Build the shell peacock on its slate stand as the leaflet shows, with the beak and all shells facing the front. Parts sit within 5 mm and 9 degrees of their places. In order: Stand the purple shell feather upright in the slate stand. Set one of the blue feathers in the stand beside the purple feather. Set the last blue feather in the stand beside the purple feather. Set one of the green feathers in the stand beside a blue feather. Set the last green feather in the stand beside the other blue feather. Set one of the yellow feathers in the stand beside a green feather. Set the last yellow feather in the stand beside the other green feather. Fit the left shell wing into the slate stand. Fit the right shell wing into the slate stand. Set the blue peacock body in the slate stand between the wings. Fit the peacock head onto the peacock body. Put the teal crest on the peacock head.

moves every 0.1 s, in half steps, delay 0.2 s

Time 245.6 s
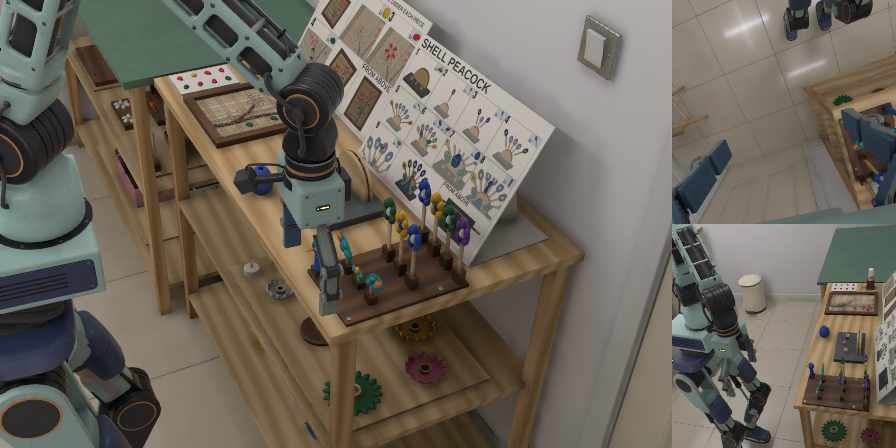C537 R498702481499600501464499593138e428583504

hold
B501502501
B503506502
B507512504
B511518506
B513524508
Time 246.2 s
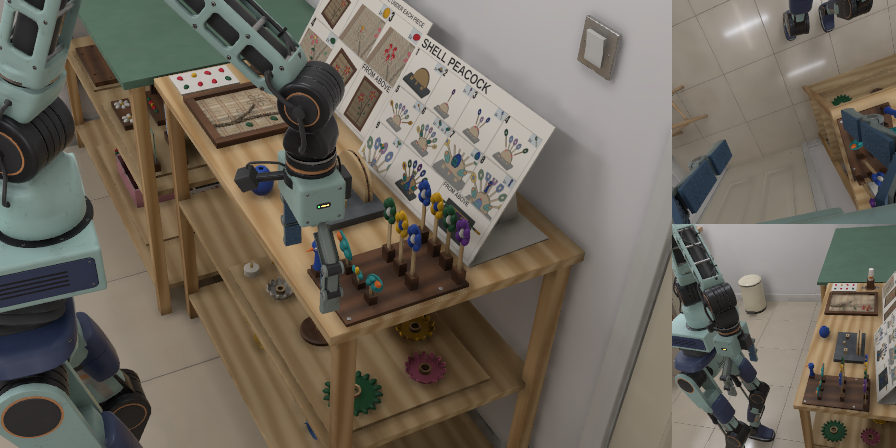C537 R498702484499600501464499593138e429583507

B515528509
B518532510
B519534511
B519535512
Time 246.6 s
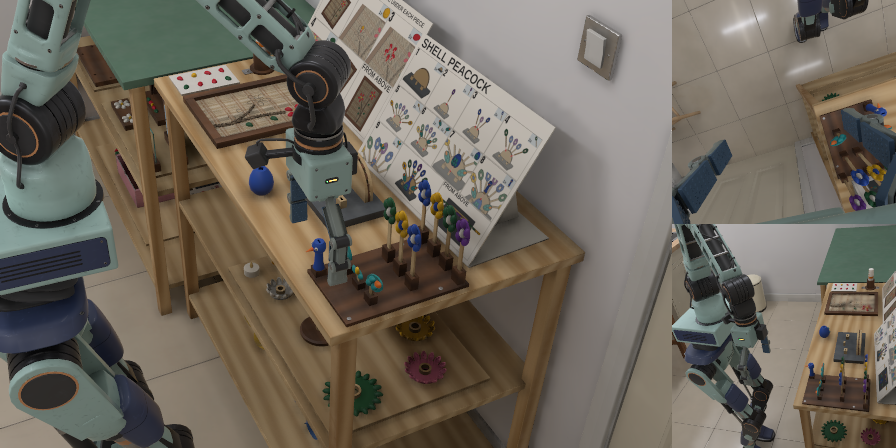C537 R501702501499600501461499592138e431583521

B519534512
B519534512
B517531510
B516528509
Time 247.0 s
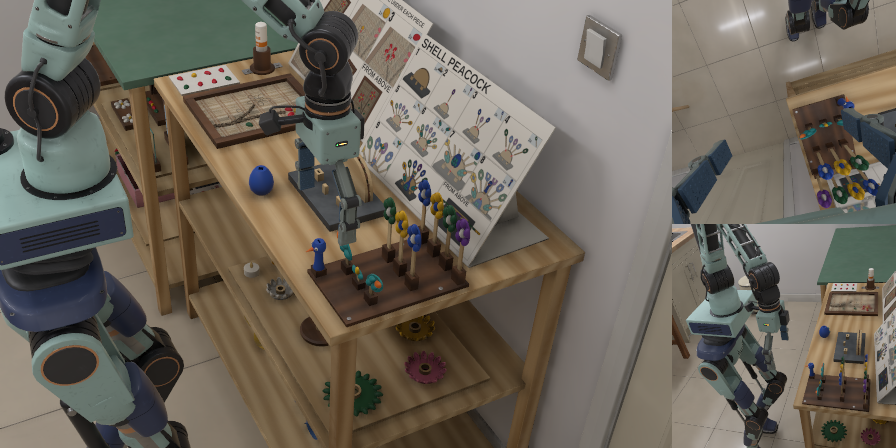C537 R504702523499600500458499591138e433583540

B513524508
B510519507
B507513504
B504507502
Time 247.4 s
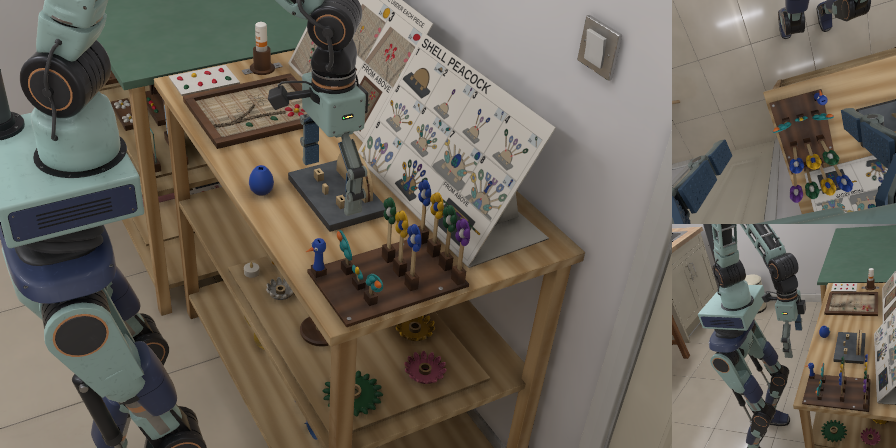C537 R505702538499600500456500590138e434583554

hold
hold
R517502503500488500491
R535506510500476500478
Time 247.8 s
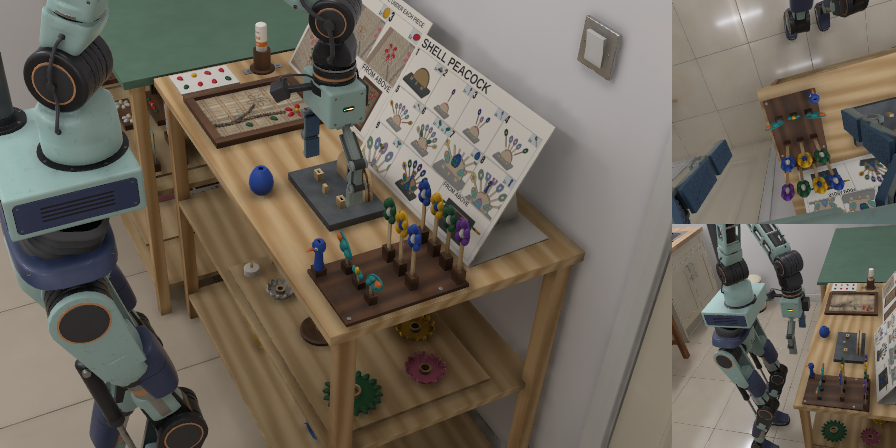C537 R505702540499600500455499589138e434583556

R550508512500470500500
R554508514500466500473
R554508514500462500500
R557510514499462499486
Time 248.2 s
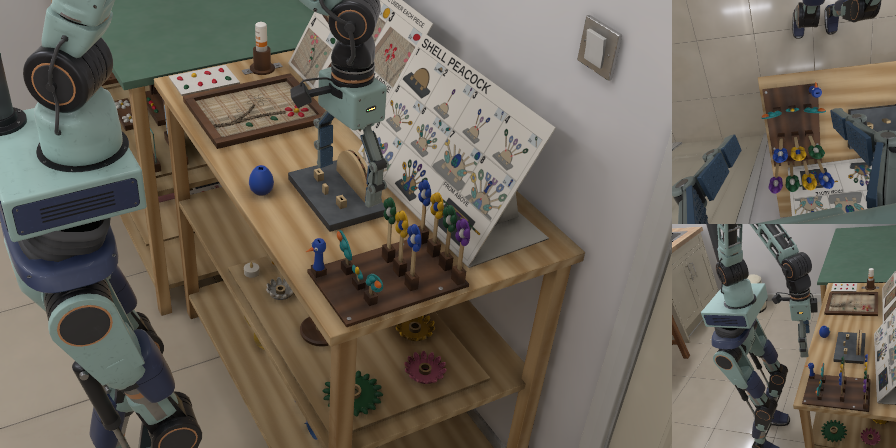C537 R515703542499600501437499578105e442586554

R557510514499464499500
R555508515500464500480
R555508512501462499500
R555510512500462497481
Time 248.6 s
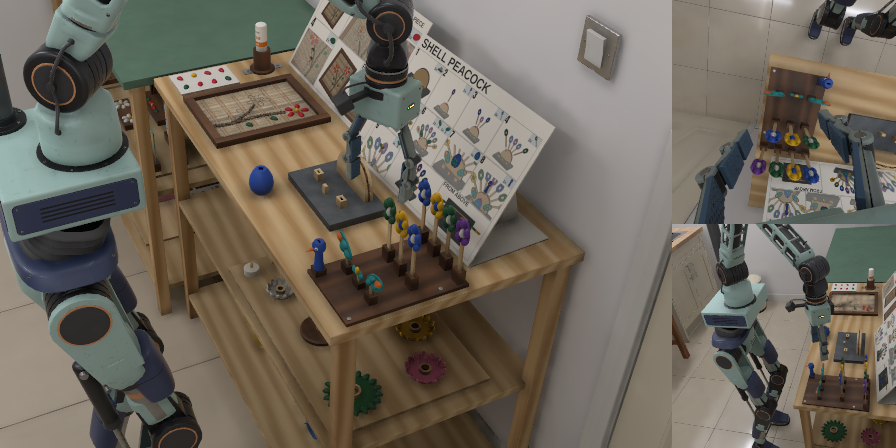C537 R527705546499600500417499556085e451592553

R557510514499462499500
R557508516500462500481
R557508514500464500500
R555508512500464497480
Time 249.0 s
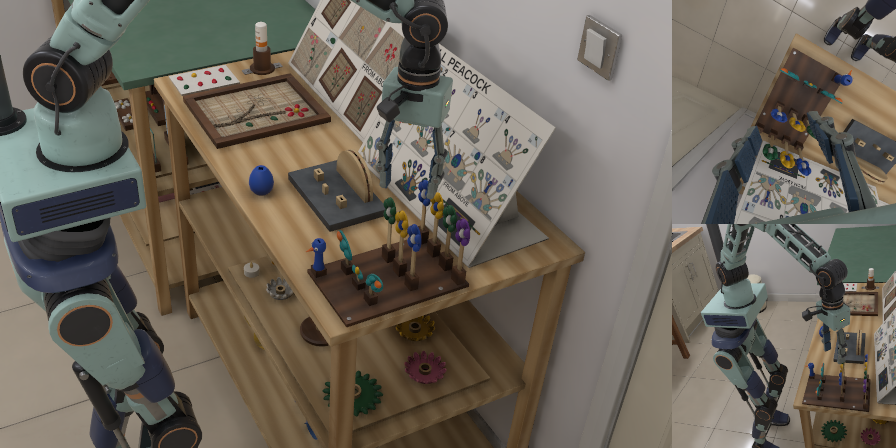C537 R540707549499600500404499529061e461599552

R555510512500464497500
R555510515501462499483
R554514514500462500500
R548516511499462499489
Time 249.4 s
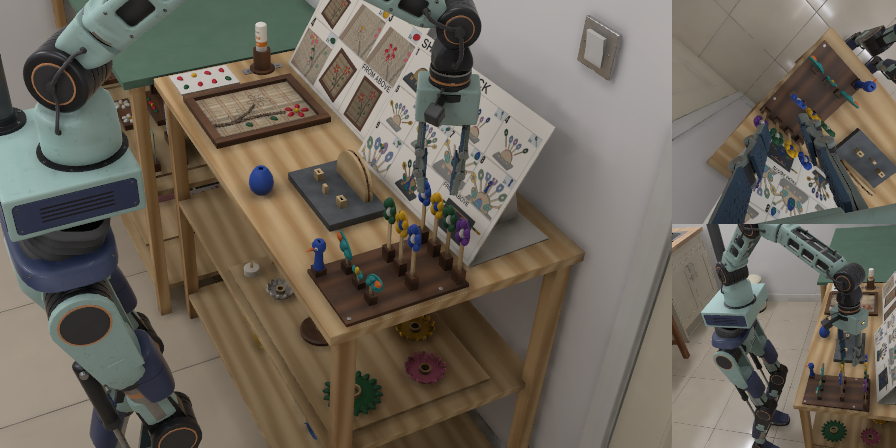C537 R552709552499600500400499501035e470609551

R540522511499462499500
R528530508500464497500
R517540505501466499500
R506542500500468500500
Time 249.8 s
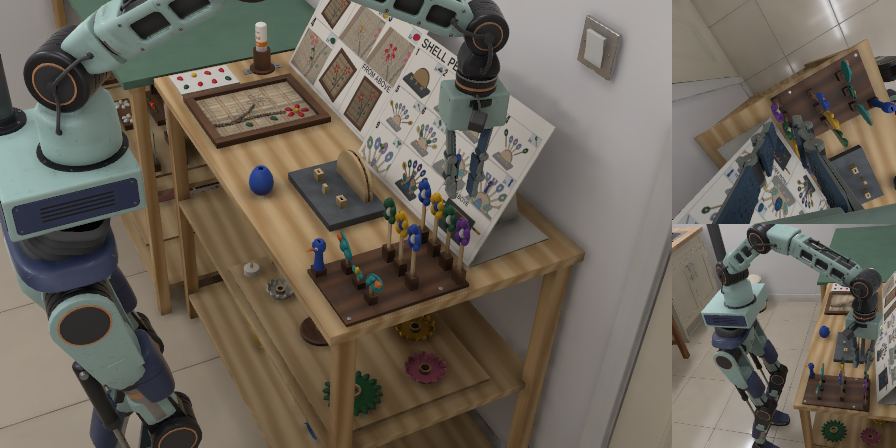C537 R561714554499600500404499473024e477618551

R503534500500478500500
R501522501500488497500
R500510500
hold
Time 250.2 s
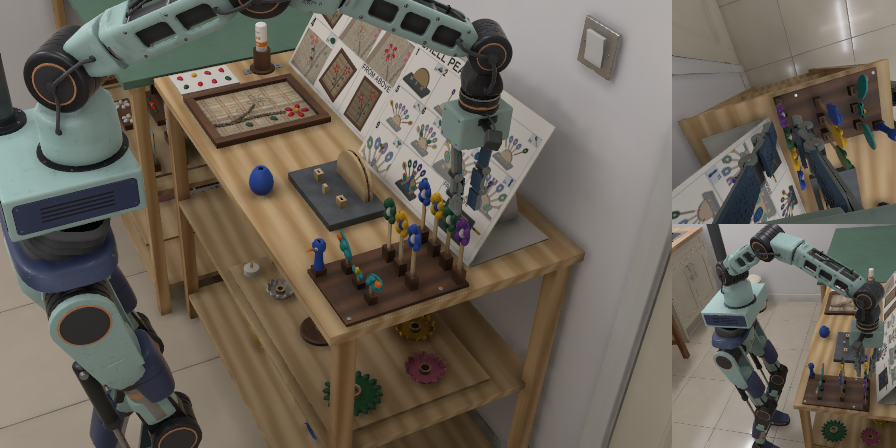C537 R562722554500600500410500456024e479622550

hold
hold
R500524497
R501546496
R503556497
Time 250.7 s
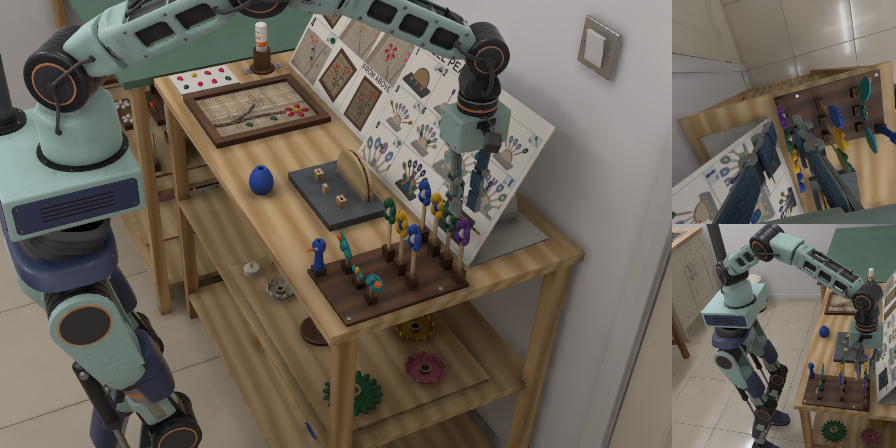C537 R562722554501600500410501456024e479622549

R501550499500500500500
R500534500
R500520500
hold
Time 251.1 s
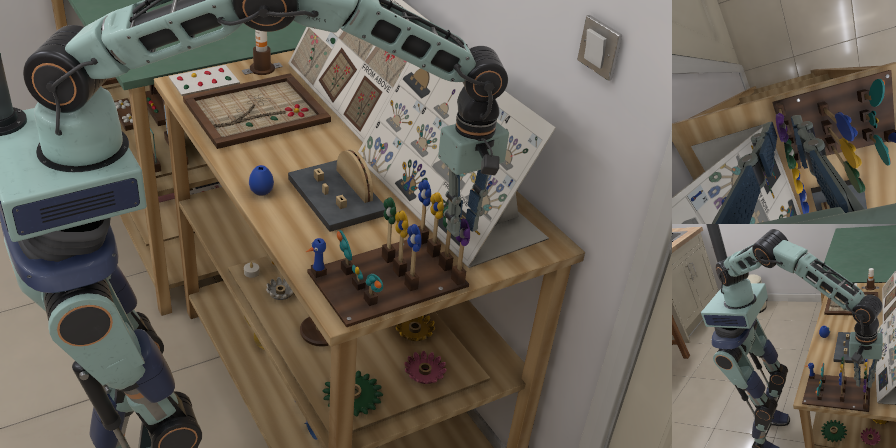C537 R562734553500600500410500456024e482628549

R500502500
hold
R500500500500500500476
hold
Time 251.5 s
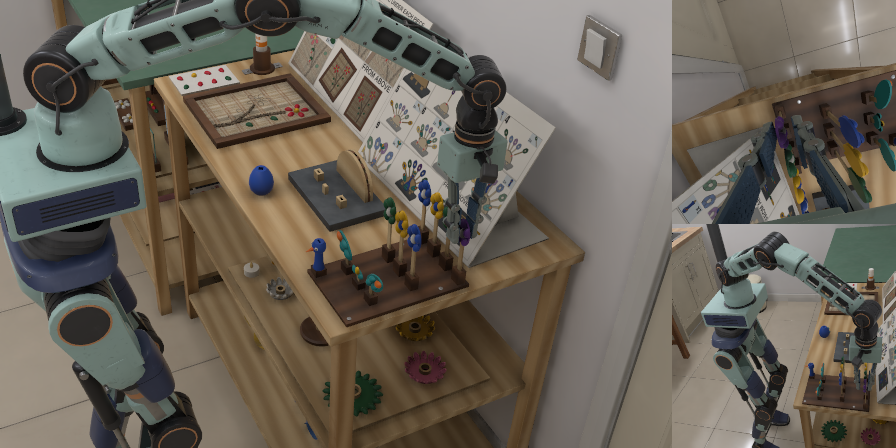C537 R562735553500600500410500456024e482628549

hold
hold
R499500499
hold
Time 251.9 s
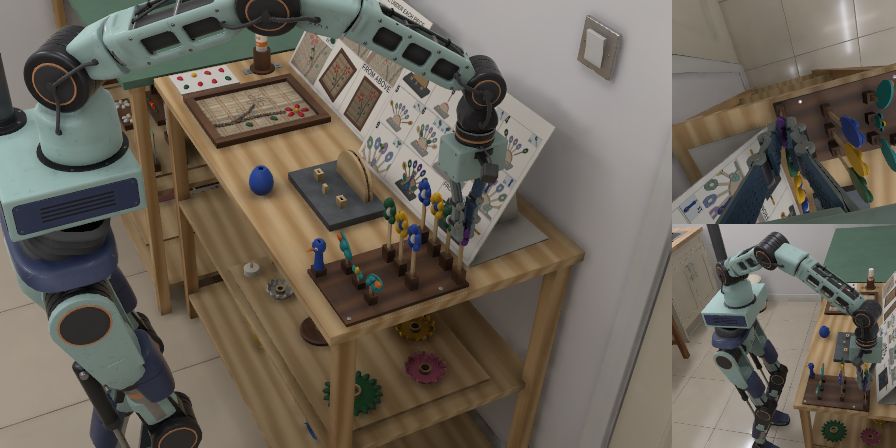C537 R562735554500600500410500456009e482628549

hold
hold
R499480499
R499460499
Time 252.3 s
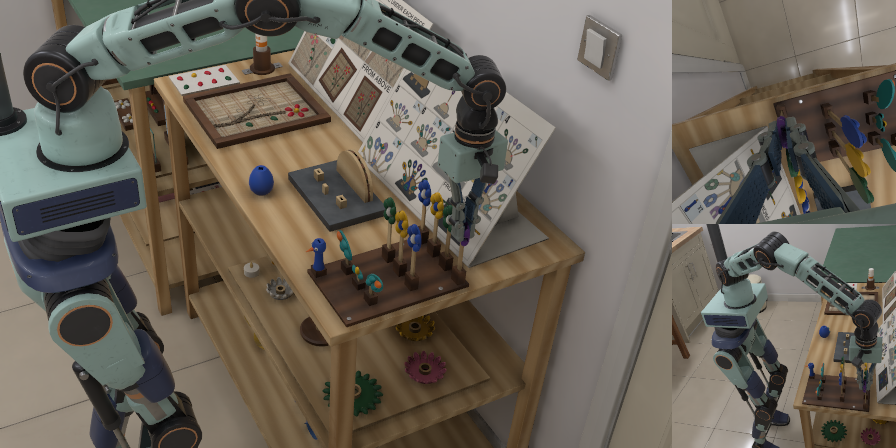C537 R562736554501600501410501456008e482628549

R496442499
R493442499
R476448493
R458460495
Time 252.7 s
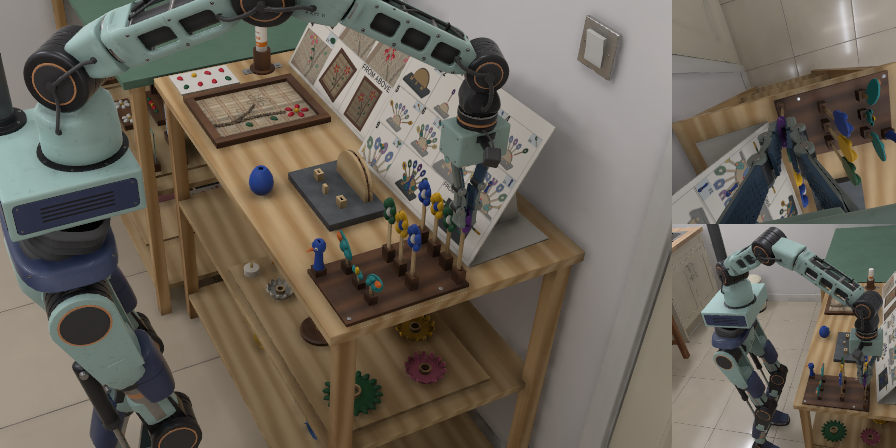C537 R562725553500600500410500456008e479623549

R439474519
R431482547
R439488574
R449488590
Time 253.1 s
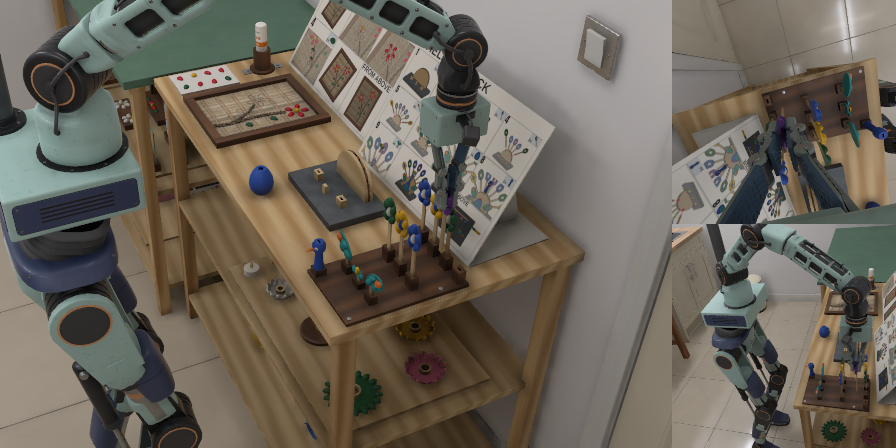C537 R550718557501600500410501456008e470609550

R456488594
R456486594
R456482591
R458480591
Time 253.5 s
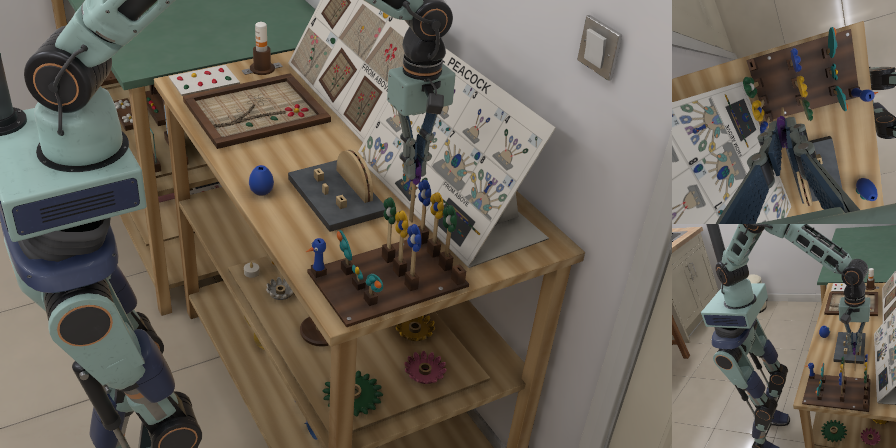C537 R539715578500600500410500456008e464602558

R458478591
R457478590
R456476594
R457478592
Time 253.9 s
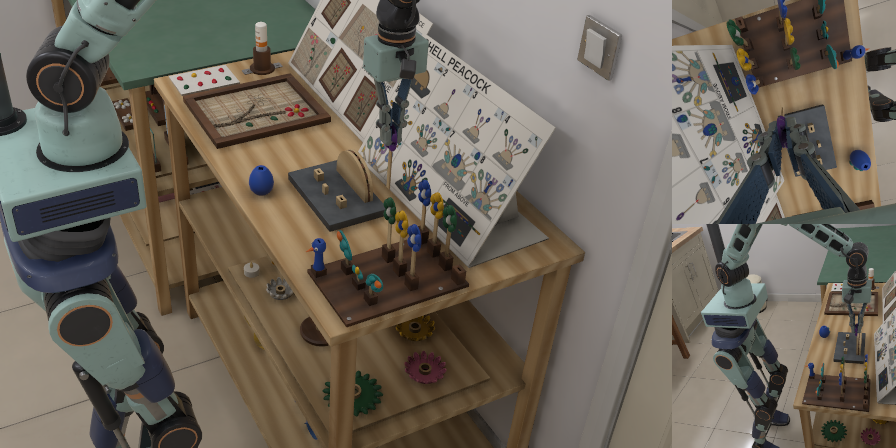C537 R529711598500600499410500456008e459597567

R458478591
R458480588
R465490572
R476502550
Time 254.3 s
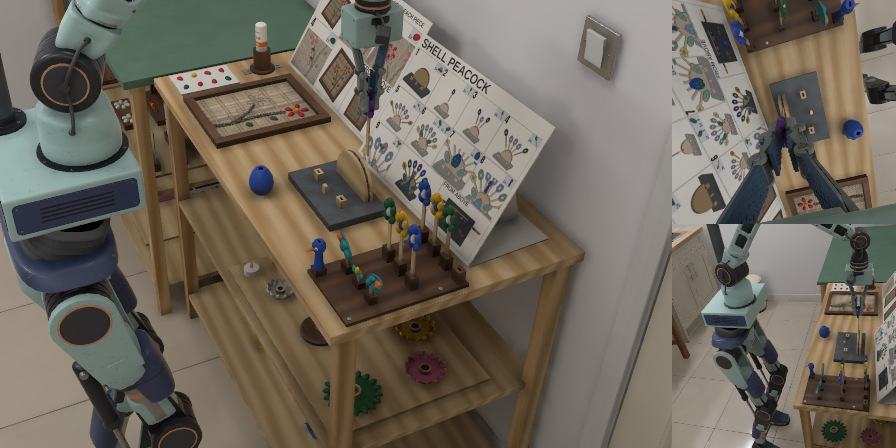C537 R520706618500600499410500456008e455595575

R489508526503500500500
hold
R500502500
hold
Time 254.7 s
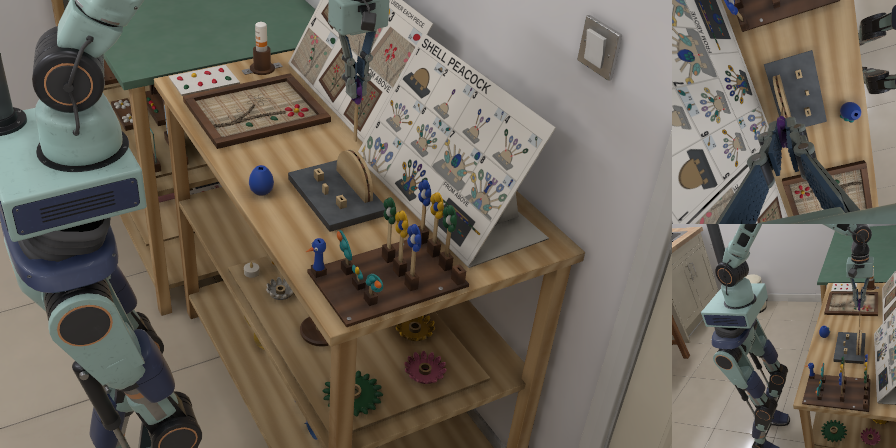C537 R516706625500600500410500456008e454595578

R500502500
hold
R500502500
R501514499499500501500
R503526497497500500500
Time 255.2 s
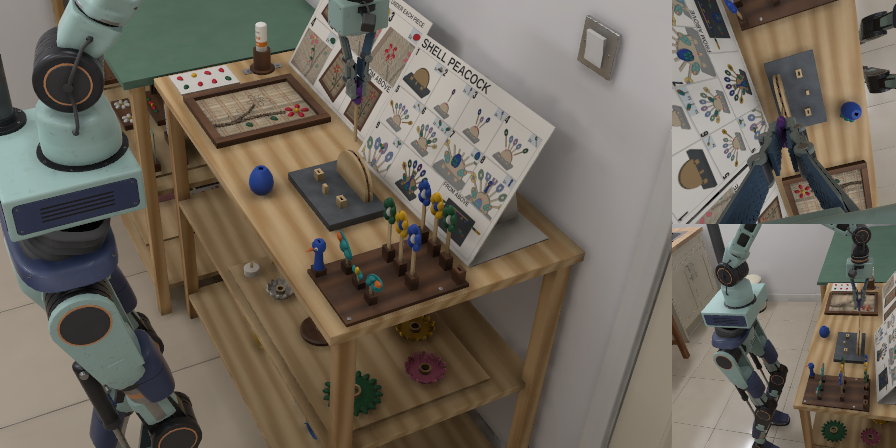C537 R517707625500600500410500456008e454595578

R503528497
R500524497
R500518497
R501512499
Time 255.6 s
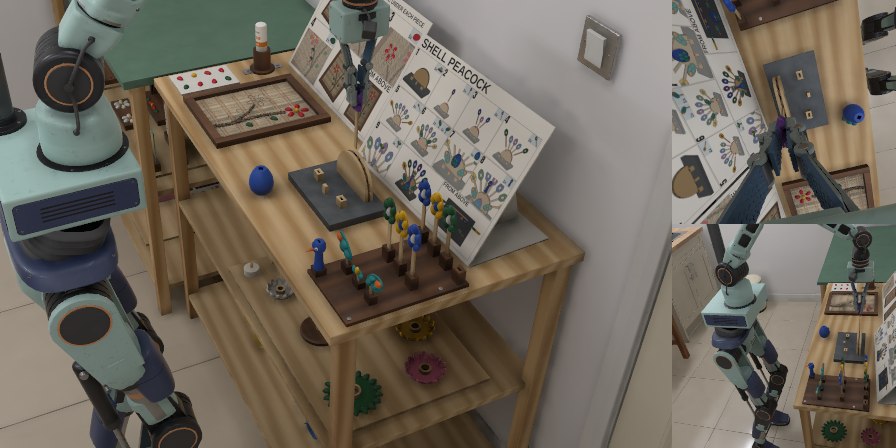C537 R517712624500600499410499456008e457597579

R500512500
R500518500
R500524500
R500524500
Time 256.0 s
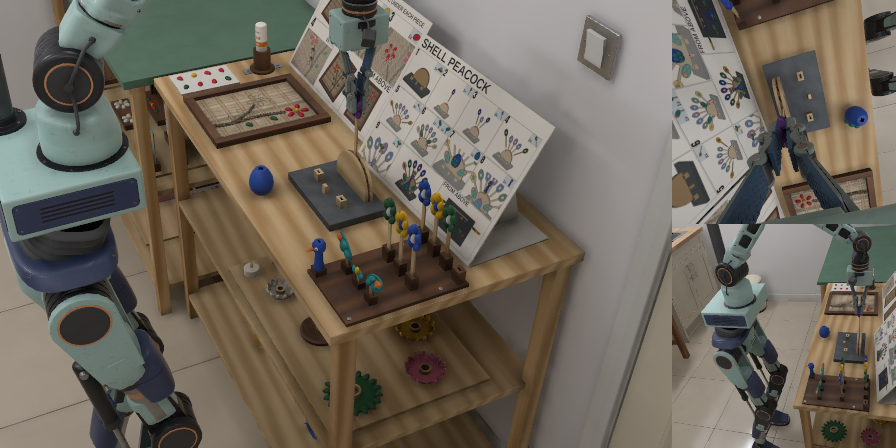C537 R517715624500600499410500456008e458598579

R500520500
R500512500
R500506500
hold
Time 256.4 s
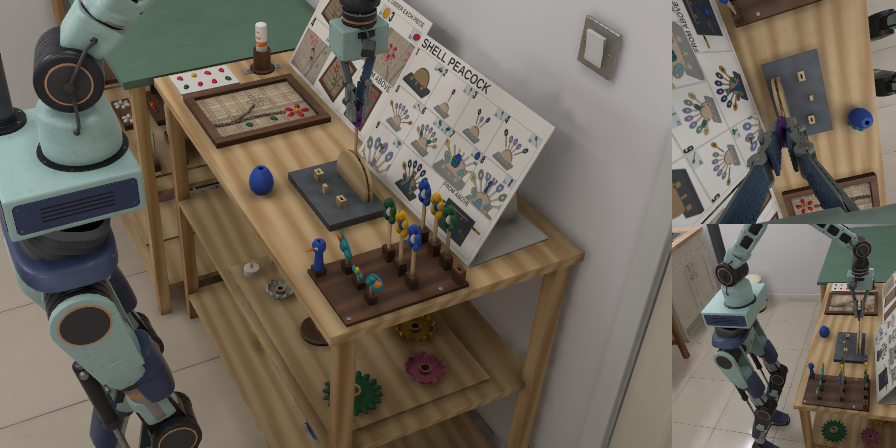C537 R517720624500600499410500456008e460600580

hold
hold
hold
R499500501
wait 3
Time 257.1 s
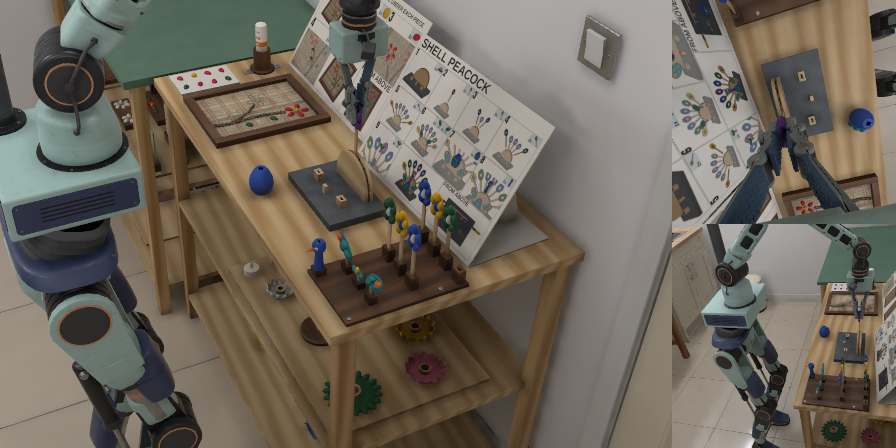C537 R517720624500600499410500456008e460600580

R500500500500500500512
hold
hold
hold
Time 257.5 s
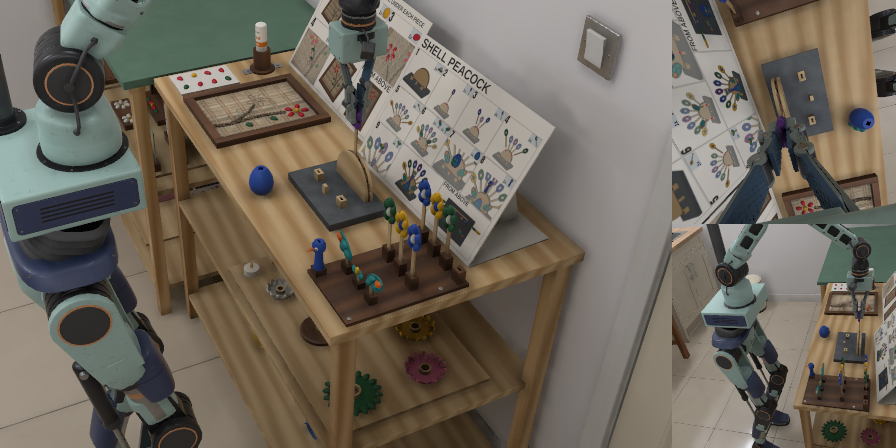C537 R517720624500600499410500456014e460600580

hold
hold
R500484500
R499458501
R504440490
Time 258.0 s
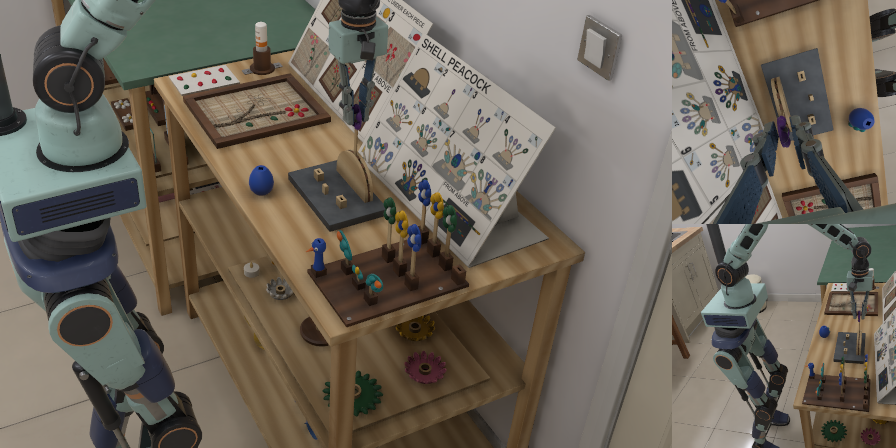C537 R517719624500600499410500456020e459599580

R515438467
R528456443500500503503
R536482423
R544502415500500500500
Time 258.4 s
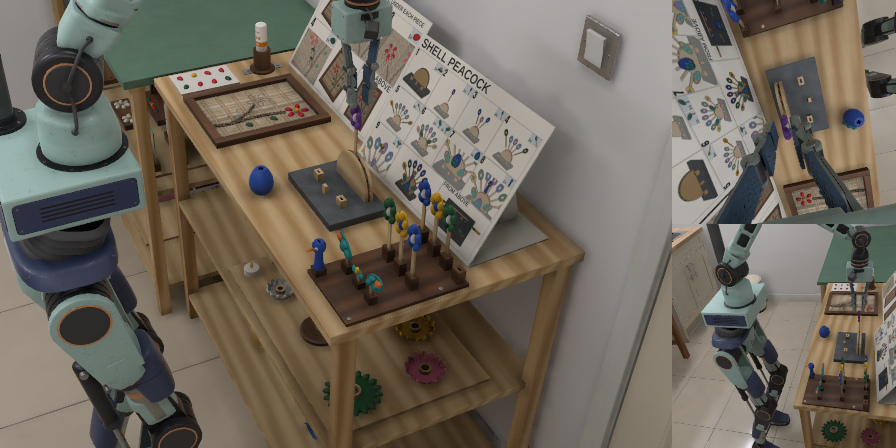C537 R520707618500600499410500456021e455595575

R550512415
R556522423
R560532430
R564538434500500500500
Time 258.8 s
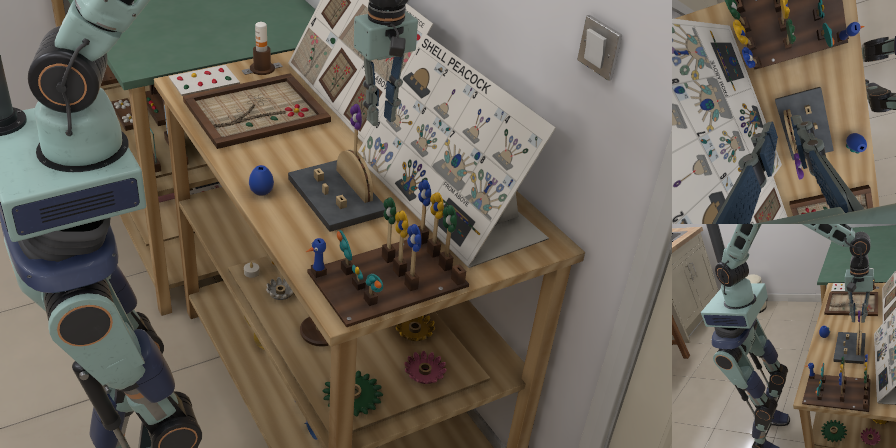C537 R531709600500600499410500456023e460598568

R566542439
R560550447
R546562459
R528568474
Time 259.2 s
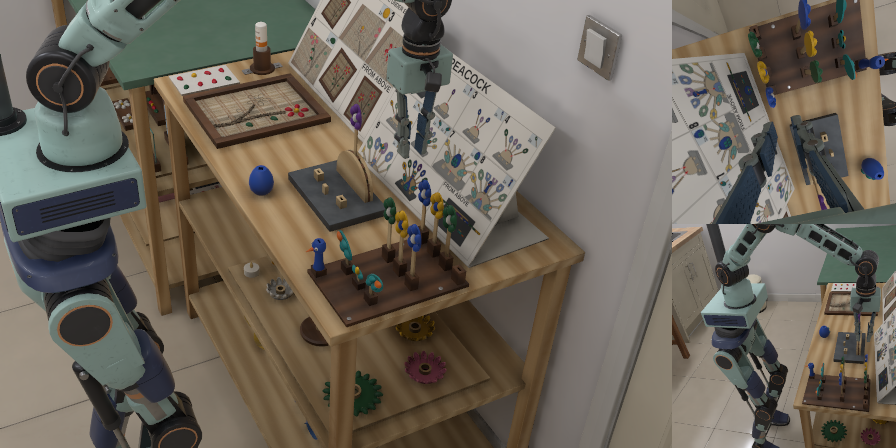C537 R545719586499600500410499456023e471608563

R511570489
R501558499
R499536501
R500518500
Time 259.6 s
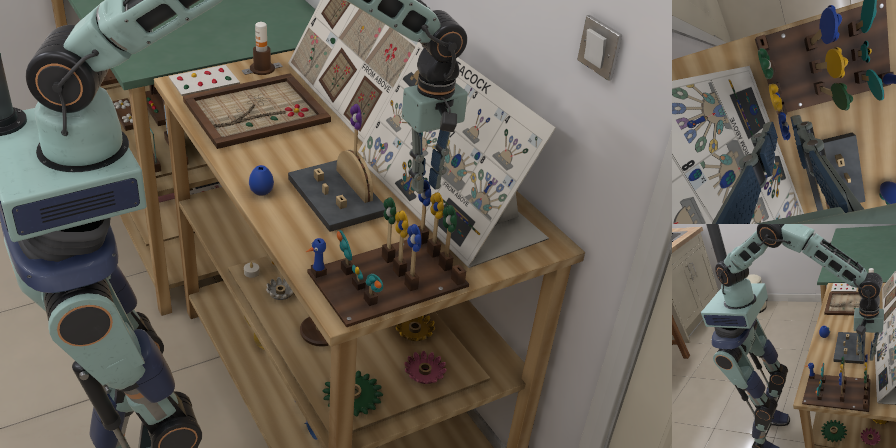C537 R548733583499600500410499456023e477616562

hold
hold
hold
R499500501500500500477
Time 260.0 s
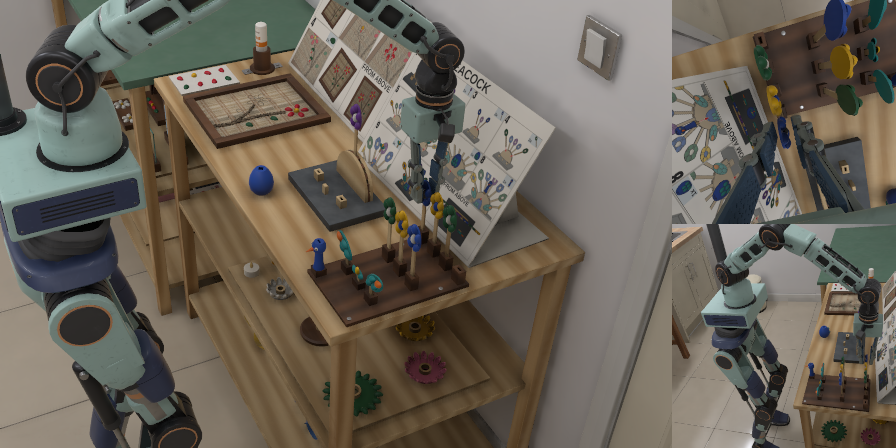C537 R548735583500600500410500456023e477617562

hold
hold
hold
hold
hold
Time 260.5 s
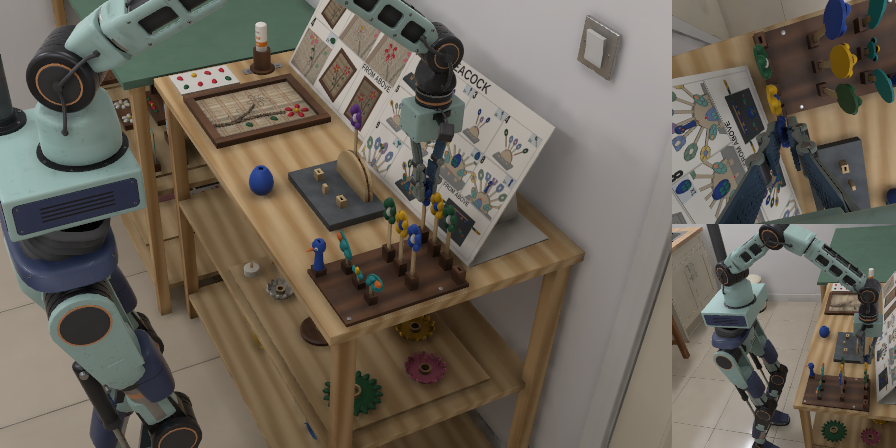C537 R548735583500600500410500456009e477617562

hold
hold
R499488499
R500470500
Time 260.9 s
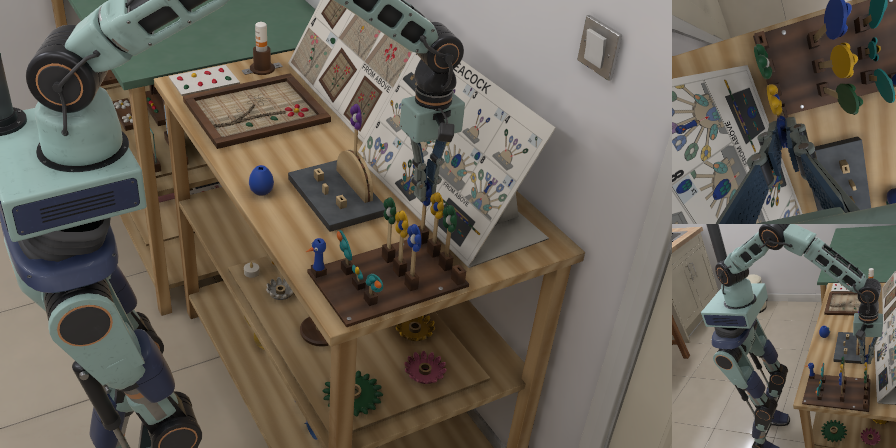C537 R548735583500600500410500456008e477617562

R500452500
R500444500
R490442507504500501500
R476448524510500504500
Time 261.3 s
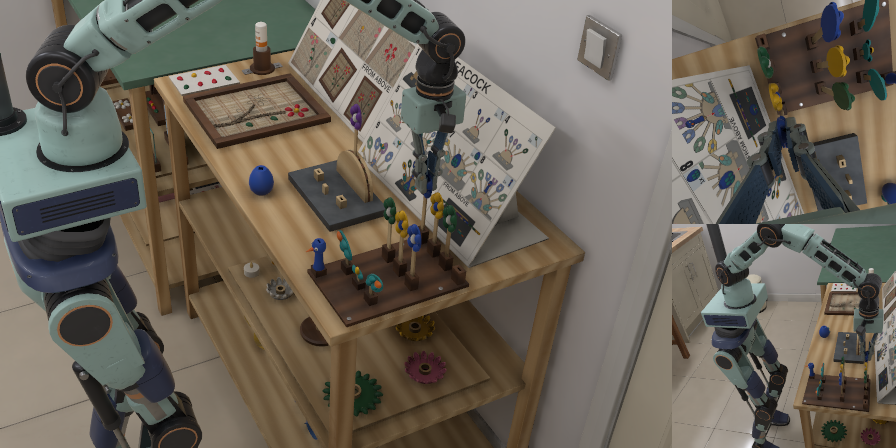C537 R548728583500600500410500456008e474613562

R458456543514500508500
R441460560521500513500
R431460570526500514500
R427460571528500514500
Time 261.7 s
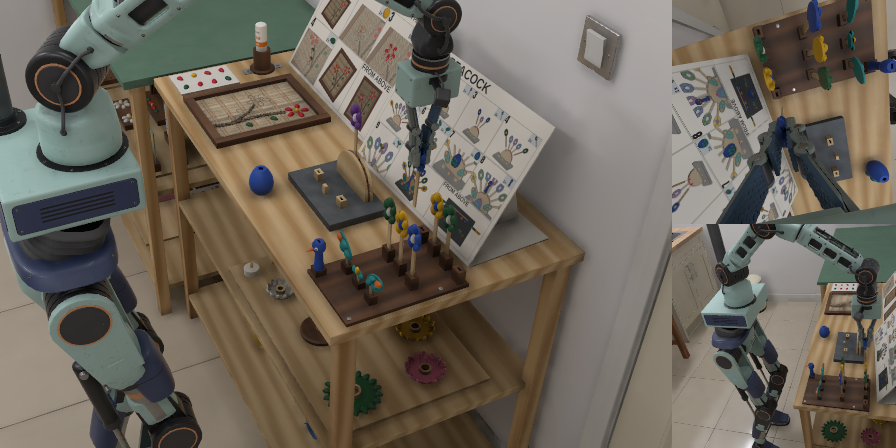C537 R542717590496600508410500456008e468606559

R437470567526500514500
R452488554520500511500
R471500538514500508500
R489504517507500504500
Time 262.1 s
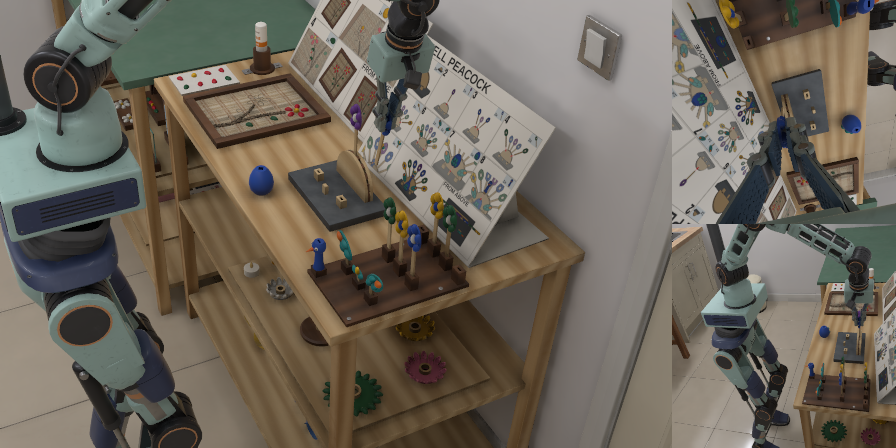C537 R527709605487596526410500456008e464601556

R496506504
hold
hold
hold
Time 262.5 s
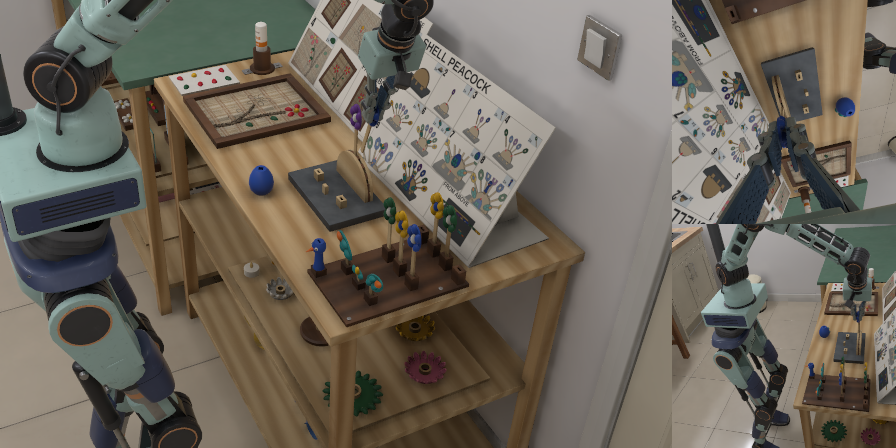C537 R524710608485594531410500456008e464602555

R503512503
R501524507499500499500
R500526508
R497522509
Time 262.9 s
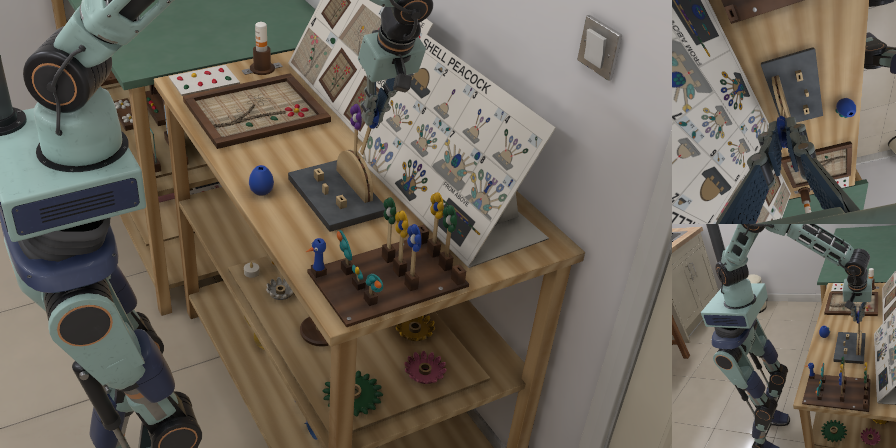C537 R525713609485594530410500456008e465603556

R497516506
R499512504
R499512504
R497516506
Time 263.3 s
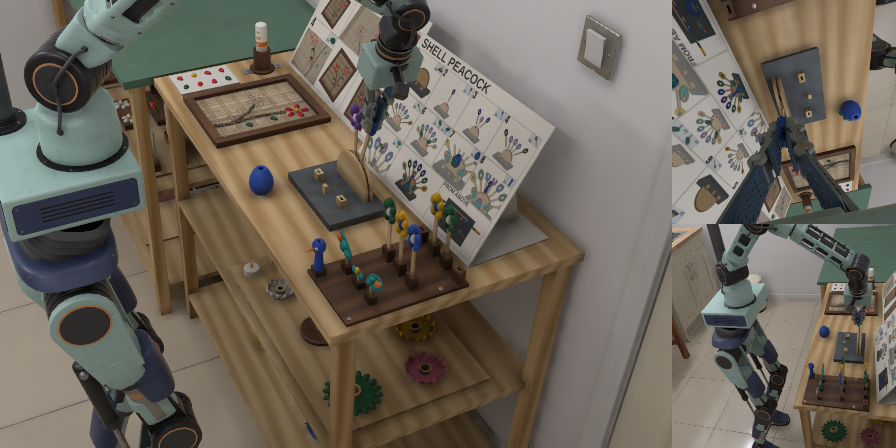C537 R524716610485594530410500456008e467604557

R497520506
R496522507
R497518506
R499512504
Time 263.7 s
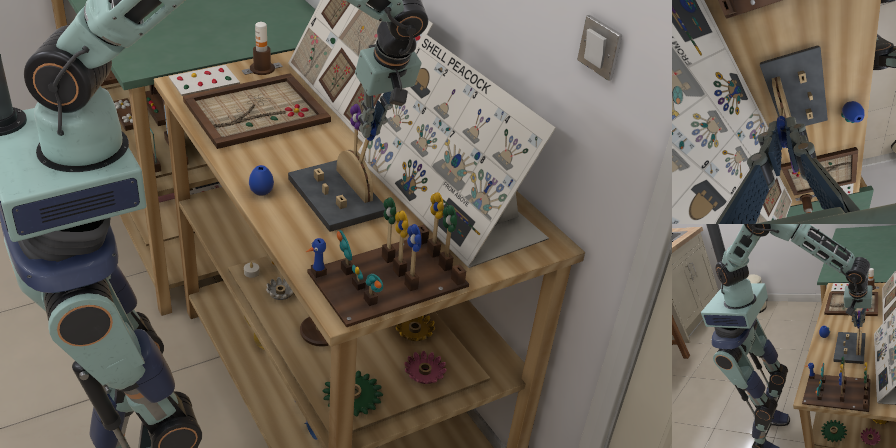C537 R523721612485594530410500456008e468606557

R499506501
hold
R500500500
hold
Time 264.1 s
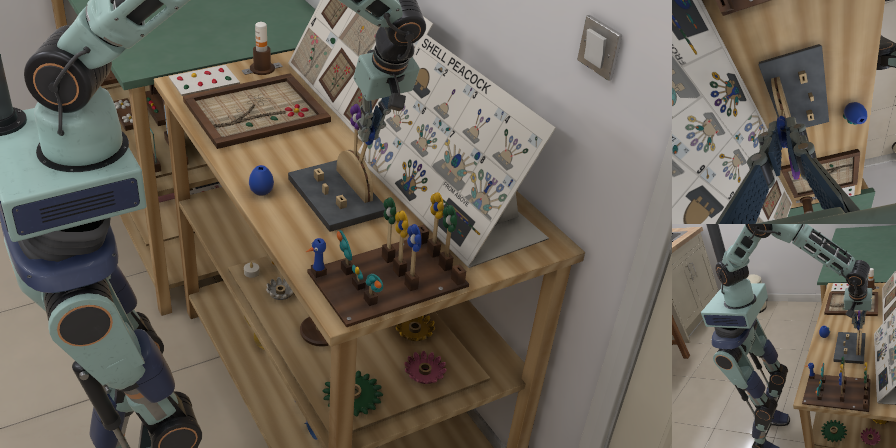C537 R523722612485594530410500456008e469606558

R500500500500500500512
hold
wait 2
R501494499
R506470491
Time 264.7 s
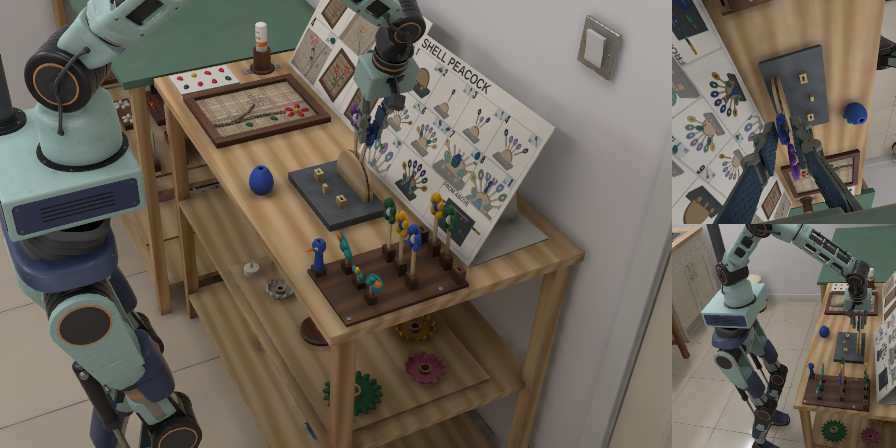C537 R523722612485594530410500456020e469606558

R510446479
R521444456496500499500
R530456435491500497503
R533484418490500496500
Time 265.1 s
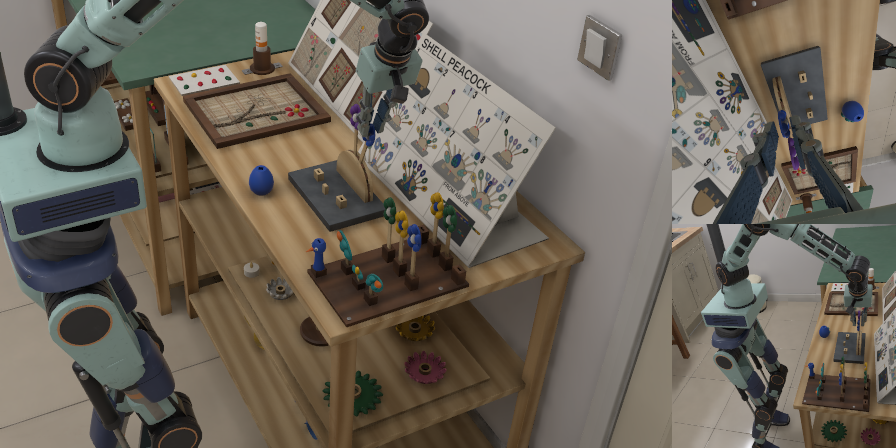C537 R525715608486594530410500456020e465603556

R533506404487500493500
R529518399484500493500
R524518401484500493500
R523518399484500493500
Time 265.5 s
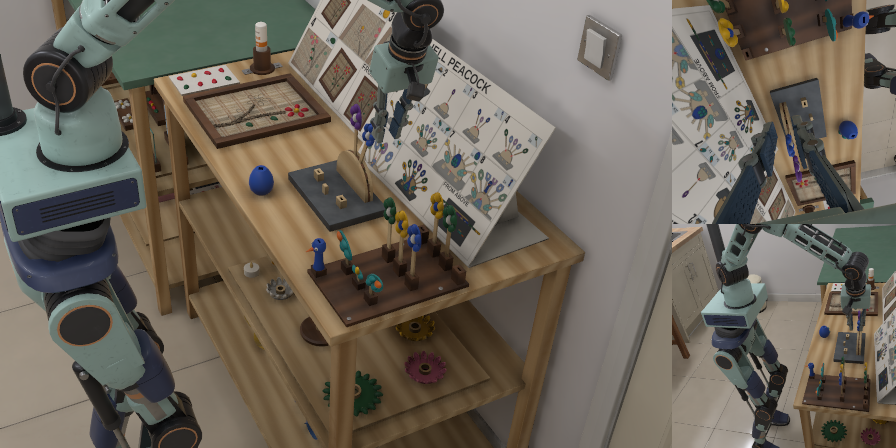C537 R532712589490597521410500456023e465603552

R522518398484500493500
R520520399484500493500
R519522401484500493500
R518534414486500492500
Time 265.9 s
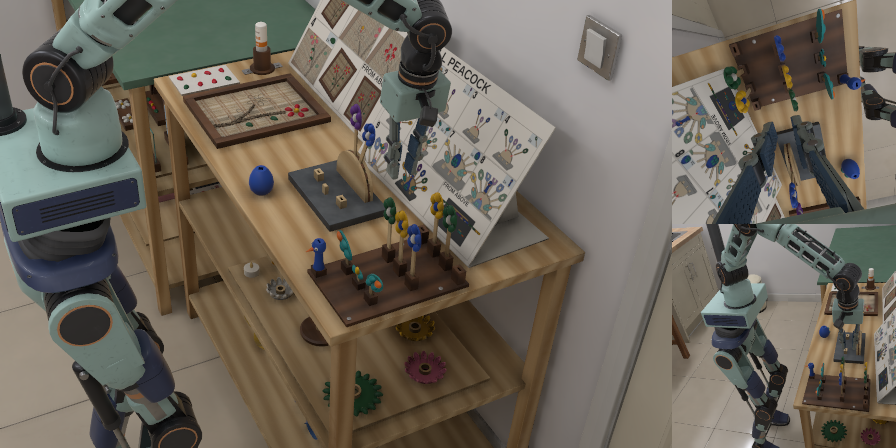C537 R537716567495599510410500456023e465604548

R516550432487500493500
R510564462
R504570490
R500552500499500499500
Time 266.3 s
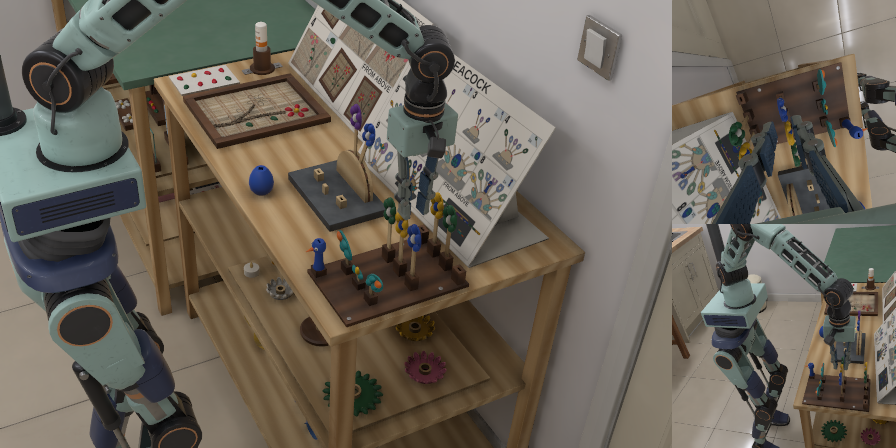C537 R541726550499600501410500456023e468608545

R499530501
R499512501
hold
hold
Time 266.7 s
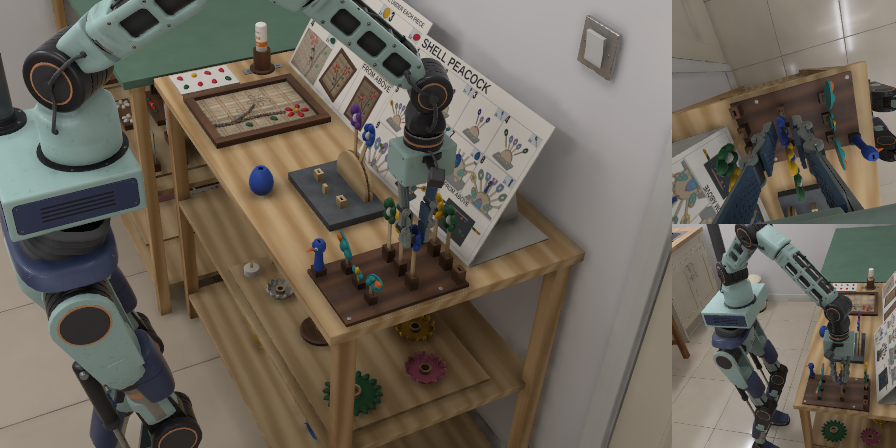C537 R541735549500600500410500456023e471612545

R501498501500500500477
hold
R500500500
hold
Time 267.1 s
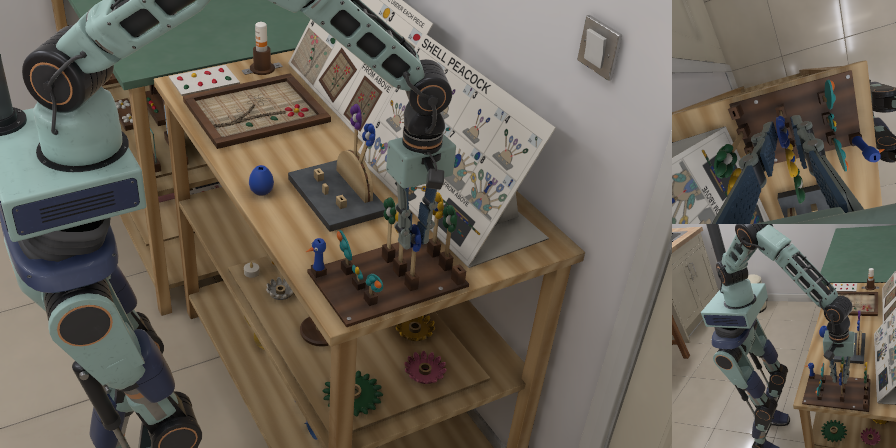C537 R541735550500600500410500456015e471612545

hold
hold
R499498499
R499482499
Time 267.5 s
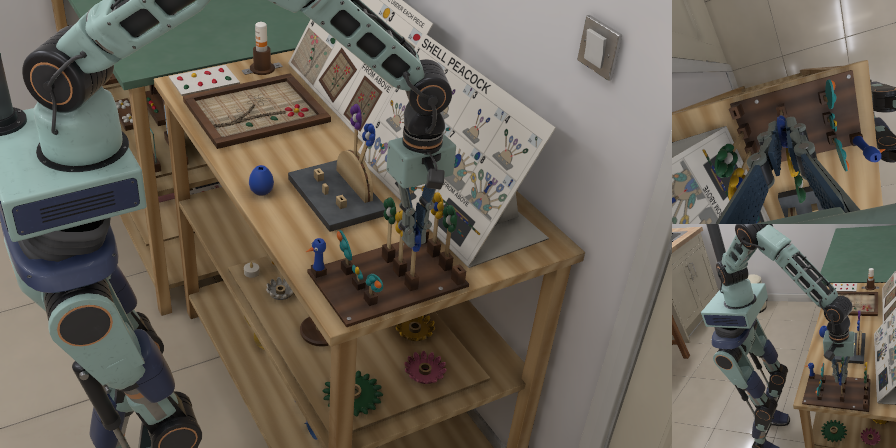C537 R541735550500600501410501456008e471612544

R499460499
R499444499
R501442501
R516448513497500500500
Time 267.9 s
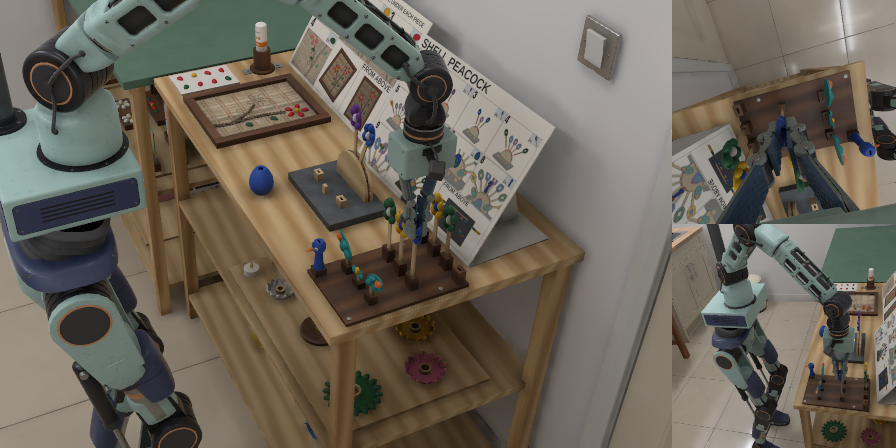C537 R541728550501600501410501456008e468608545

R531462531496500499500
R527474558493500499500
R511480581491500497500
R484480591491500494500
